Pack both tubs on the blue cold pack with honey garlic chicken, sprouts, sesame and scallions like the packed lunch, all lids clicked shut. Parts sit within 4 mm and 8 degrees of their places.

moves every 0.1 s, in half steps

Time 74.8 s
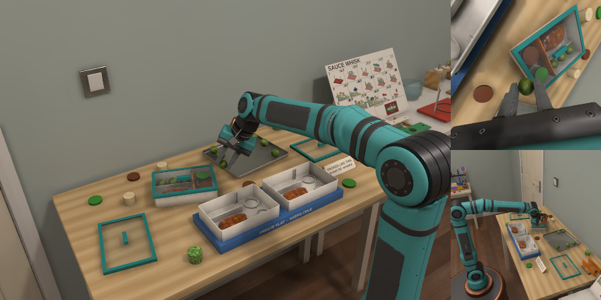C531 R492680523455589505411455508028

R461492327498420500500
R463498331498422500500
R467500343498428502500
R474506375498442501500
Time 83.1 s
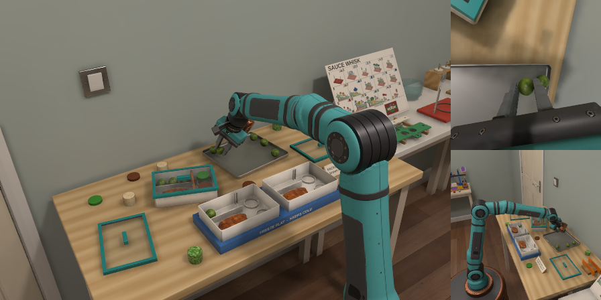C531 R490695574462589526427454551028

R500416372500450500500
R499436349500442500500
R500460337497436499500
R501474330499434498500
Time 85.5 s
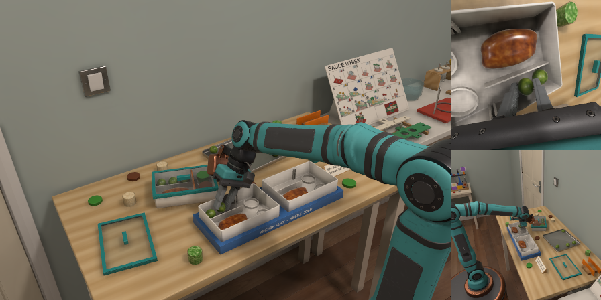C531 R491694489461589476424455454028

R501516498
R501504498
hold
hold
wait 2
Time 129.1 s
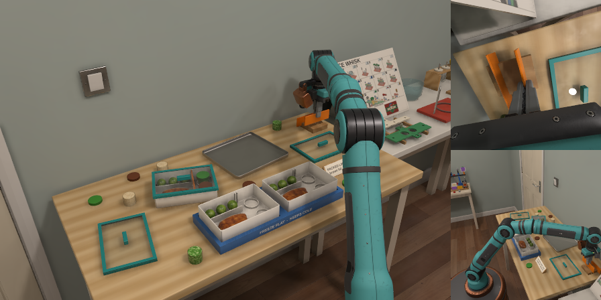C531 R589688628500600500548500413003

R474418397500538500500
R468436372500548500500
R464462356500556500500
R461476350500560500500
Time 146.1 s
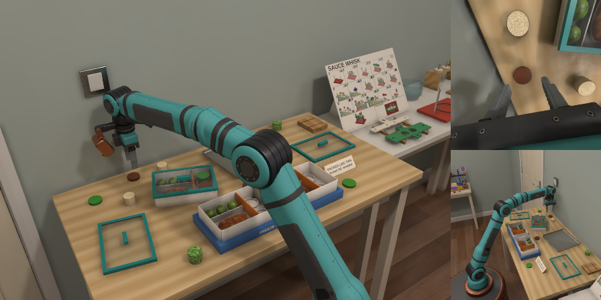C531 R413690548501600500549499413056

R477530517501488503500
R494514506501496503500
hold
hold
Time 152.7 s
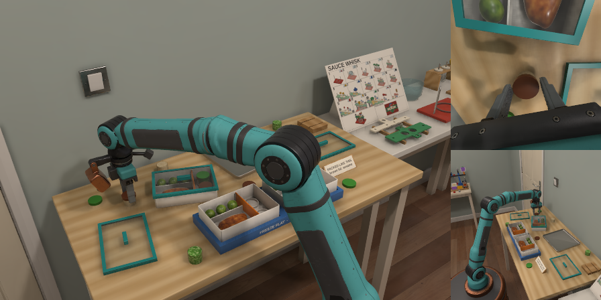C531 R417698513500600500552500415048

R503490499
hold
hold
hold
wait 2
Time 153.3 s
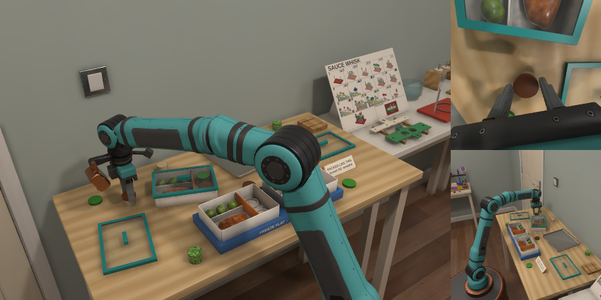C531 R417697513500600500552500415048

R503498499500500500497
hold
R503498499499500502497
hold
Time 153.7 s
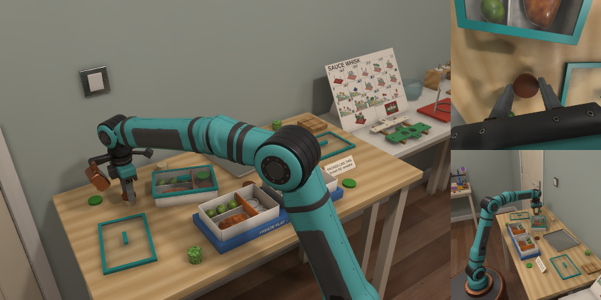C531 R417697512500600500552500415045

hold
hold
R503468499
R509438496
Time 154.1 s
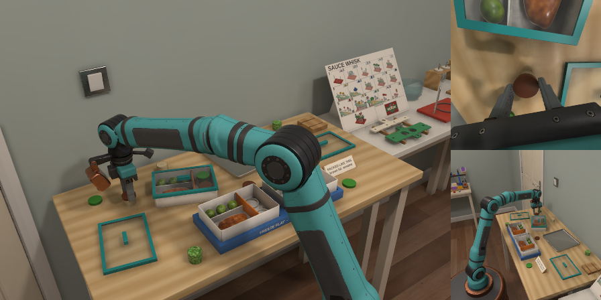C531 R417697513500600500552500415045

R534400490500494500500
R566388484500488500500
R605398475502478501500
R633426467500474500500
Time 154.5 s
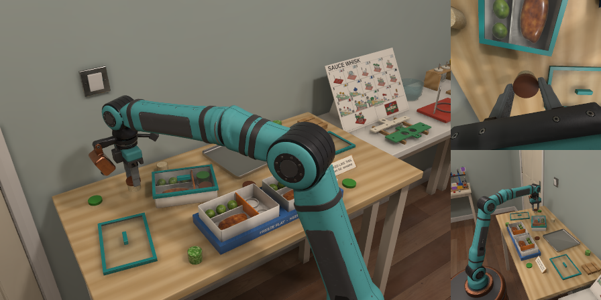C531 R426680510500600500557500418045

R651458461500470500500
R659480460500470500500
R660494461500468500500
R660498459501468499500
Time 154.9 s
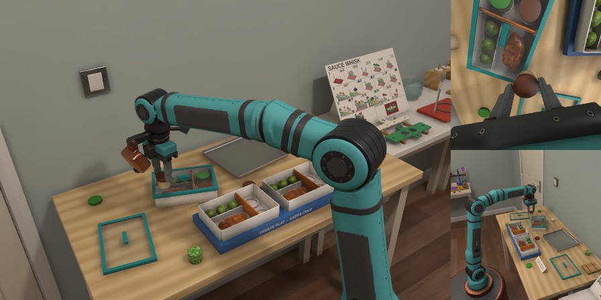C531 R452675504499600500571501429045

R660498460500468497500
R659498459500468497500
R662496461499468498500
R662496460499468498500
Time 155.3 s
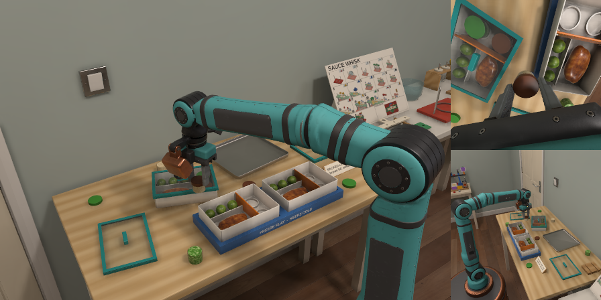C531 R479675497500600500583500445045

R663496459499468498500
R660498460500468500500
R656498460500468500500
R647500464499472498500
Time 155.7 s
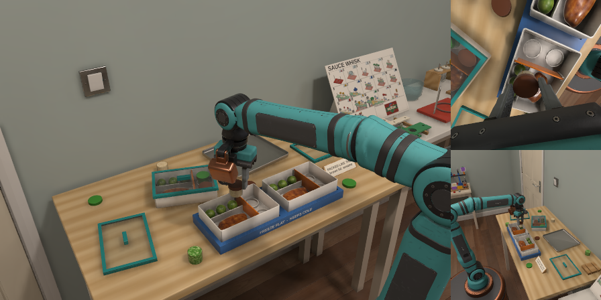C531 R506675490499600500592501462045

R615506470501478497500
R580512480501484497500
R541512491
hold
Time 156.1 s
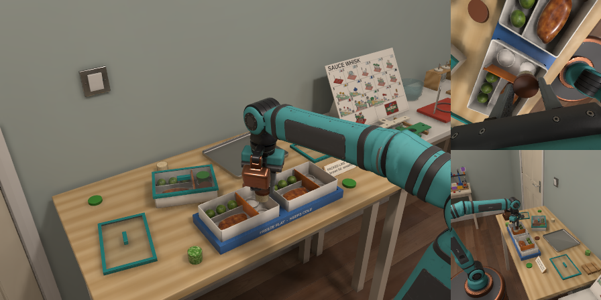C531 R523677486500600500596500473045

hold
hold
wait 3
R499498498
hold
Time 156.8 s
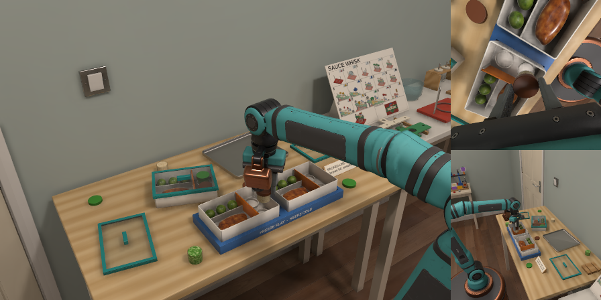C531 R523677486500600500596500473045

hold
hold
R501522496
R501548496
R501570496
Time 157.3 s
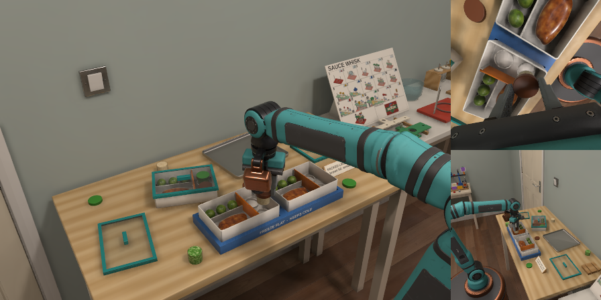C531 R523680486500600500596500473045

R501572498
R501556498
R501536498
R501518498
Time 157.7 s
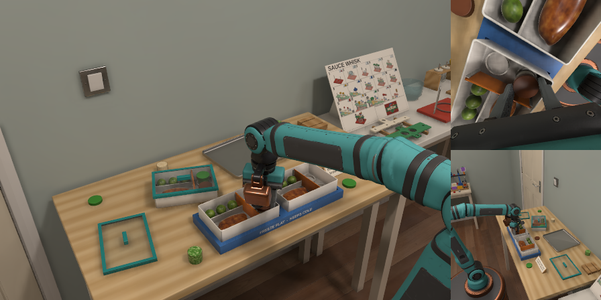C531 R523691486500600500596500472045

hold
hold
R500498500498500501503
hold
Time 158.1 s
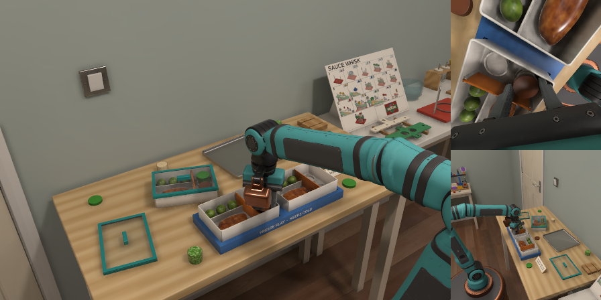C531 R523692486500600500596500473048

hold
R499498498
hold
hold
hold
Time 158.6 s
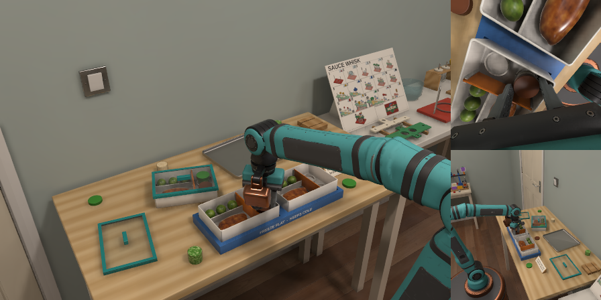C531 R523692486500600499596500473048

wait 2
R502470499
R501442502500502500500
R497418520500508500500
R493422541500518500508
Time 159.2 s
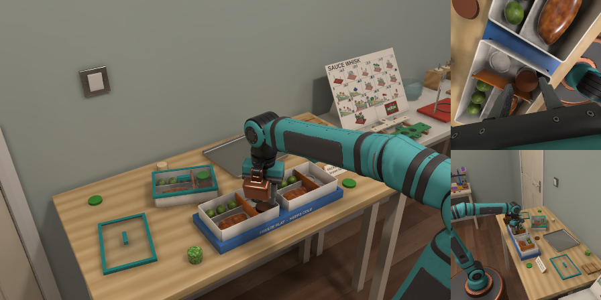C531 R522684486500600499596500471048

R486448586500536500500
R479478621502552499500
R473504646502562499500
R472520652502566499500
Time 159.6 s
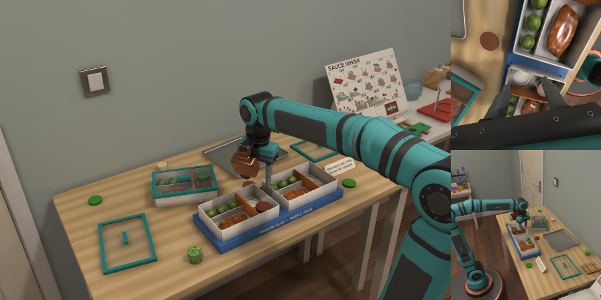C531 R519678504500600499585500448056

R474540645503562501500
R478558630503556500500
R484568591503540500500
R492566553500524500500
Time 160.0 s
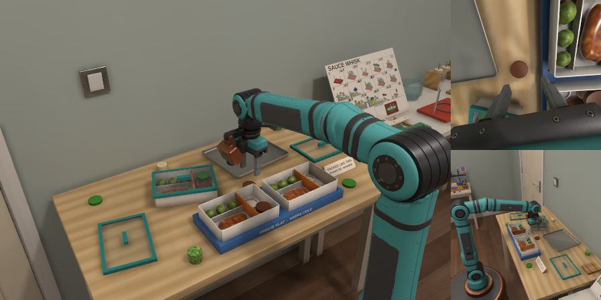C531 R515687527500600500563500422056

R498544519
R500522503
hold
hold
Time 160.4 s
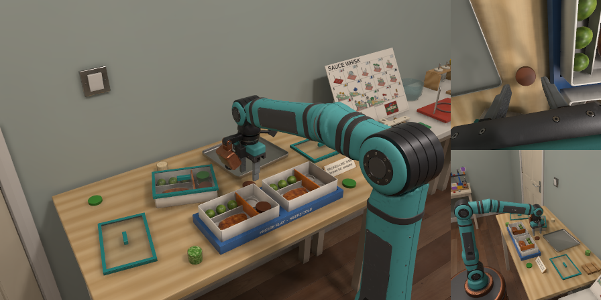C531 R515693530500600499559499420056

hold
R500514500503500500500
R500530500
R501548498
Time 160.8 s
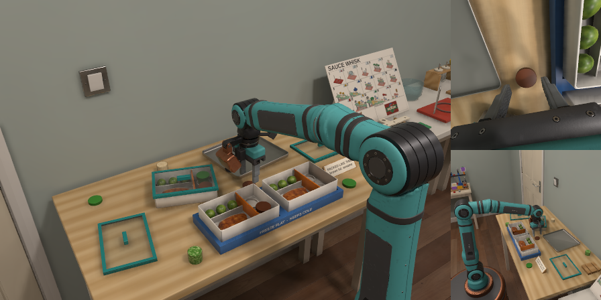C531 R514696530500600500559500420056

R500552497
R500544497
R500530497
R501516498
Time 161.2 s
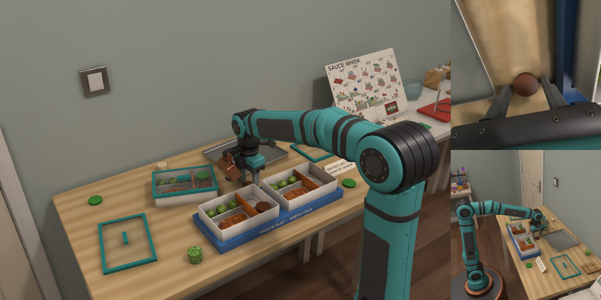C531 R514704530500600500559500420056

hold
hold
hold
R501496498500500500460
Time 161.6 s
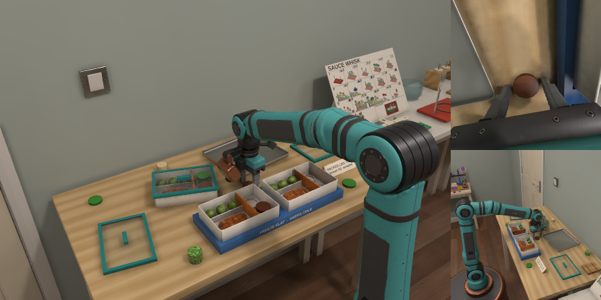C531 R514704530500600501559500420052

R501498498500500500460
R501498498500500500460
R501498498500500500490
R501498498500500500490
R501498498500500500490
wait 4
R494472501
R486446505
